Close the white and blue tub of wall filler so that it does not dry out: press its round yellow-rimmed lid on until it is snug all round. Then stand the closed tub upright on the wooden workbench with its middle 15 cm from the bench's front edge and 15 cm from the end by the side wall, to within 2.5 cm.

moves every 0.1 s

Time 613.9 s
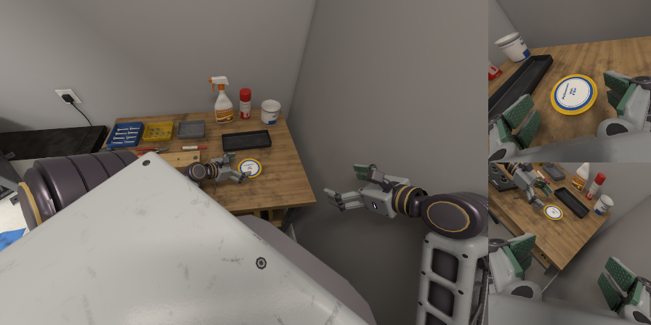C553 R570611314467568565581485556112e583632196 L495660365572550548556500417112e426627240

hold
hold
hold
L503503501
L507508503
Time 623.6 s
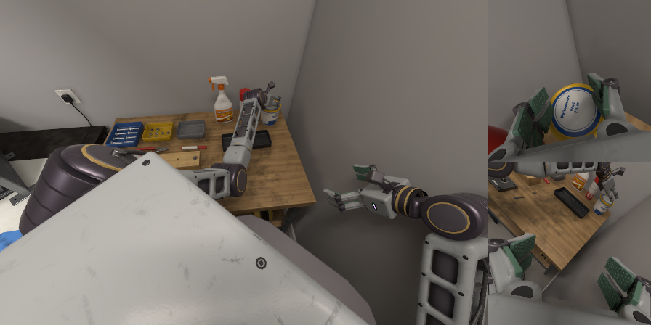C553 R570611313467568565581485556112e582632195 L536638461546550573585500447062e484617321

L500496500
hold
hold
L500498498500500500480
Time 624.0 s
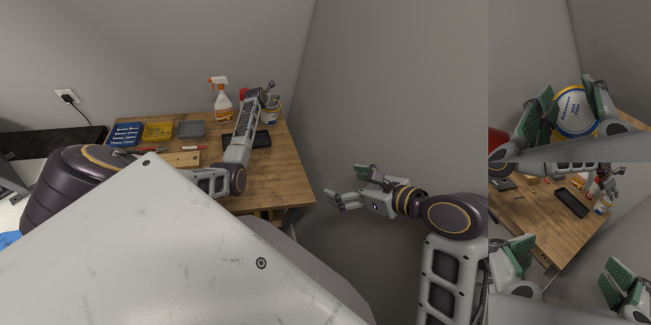C553 R570611313467568565581485556112e582632195 L536637461546550573585500447052e484616322

hold
L499498499
hold
L499498499501500500482
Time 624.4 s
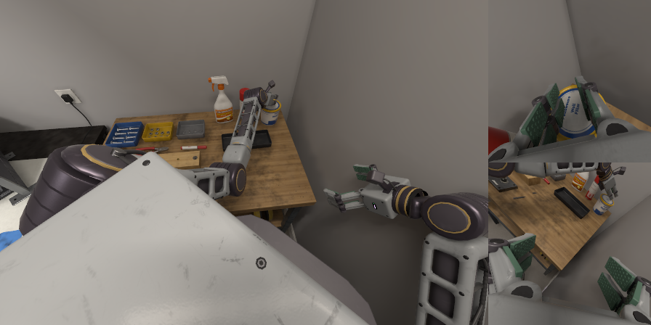C553 R570611313467568565581485556112e582632195 L536637461546550573585500447032e484616322

L500500498
L500503498
L500504499
L500504499
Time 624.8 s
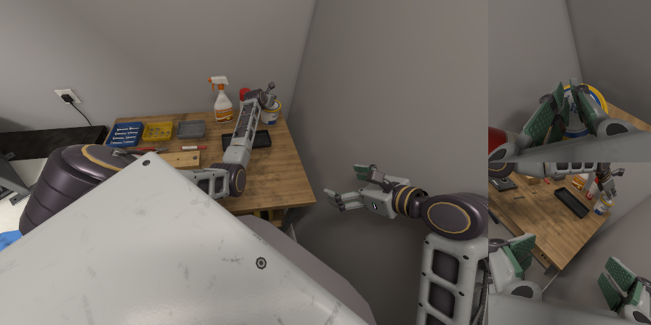C553 R570611313467568565581485556112e582632195 L536639461546550574585500447014e484617321

L500505499
L499507499
L499511498
L499516499
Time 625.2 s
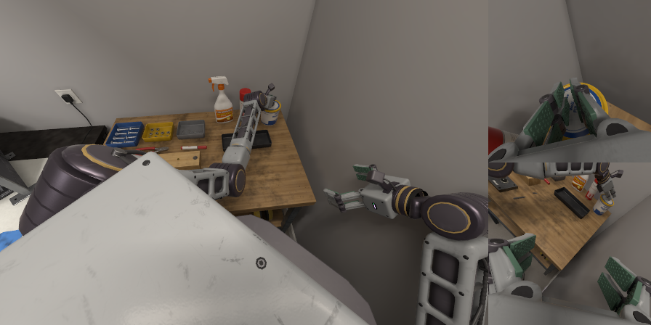C553 R570611314467568565581485556112e582632196 L536640462546548574585500447014e484617322

L500520499
L500524499
L500526500
L500528500
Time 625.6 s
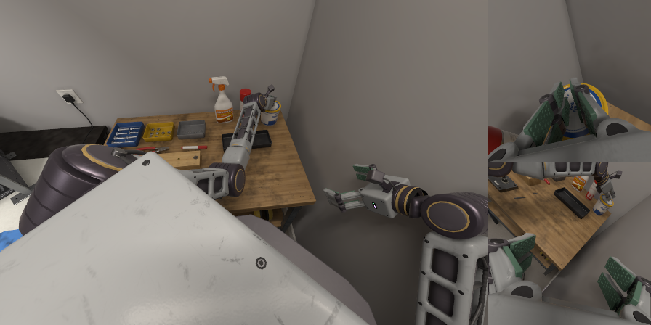C553 R570611315467568566581485556112e583632198 L537640463547546575585500447014e484617324

hold
hold
L500528500
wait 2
L500521500
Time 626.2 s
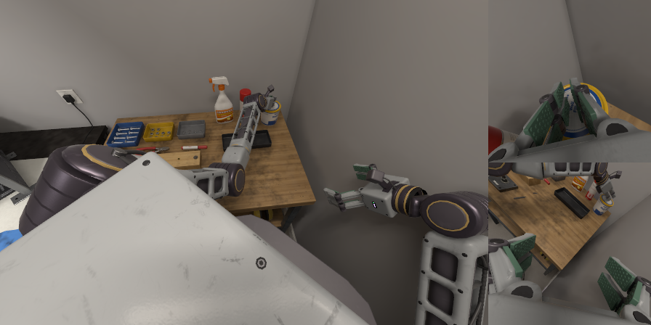C553 R570611315467568566581485556112e583632198 L537640464547546575585500447014e484617324

L500514500
L499502499
L498491496498500501528
L493488489501500499500
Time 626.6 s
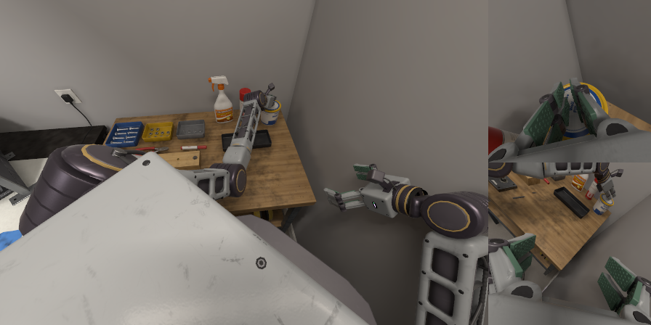C553 R570611314467568565581486556112e582632196 L536640461546550574585500447015e484617320

L488489481505500497540e490515482
L487495477506500496540
L488499479507500496540
L489506482506500497527
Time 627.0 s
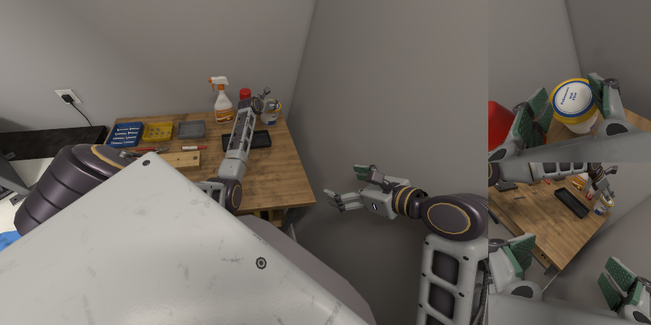C553 R570611313467568565581485556112e582632195 L531638453548541577585500447080e480625311

L490513485505500497521
L493521489504500498500
L497527493502501499508
L499528496501501499500
